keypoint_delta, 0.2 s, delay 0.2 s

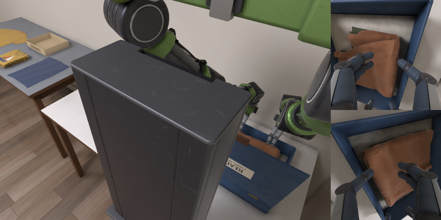R 562 849 707, -23 93 -30, -69 -37 -62, 53, tips 0 -36 146, 12 34 147, -12 34 147. L 426 849 813, -16 97 -20, 60 25 76, 53, tips 0 36 145, 12 -34 146, -12 -35 146. Base. Camera 965, 1 67 74, 100 -2 0

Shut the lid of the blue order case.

R508470510487497483489485488t500499500i500500500m500500500 L508469511483498477491487487i500500500m500500500
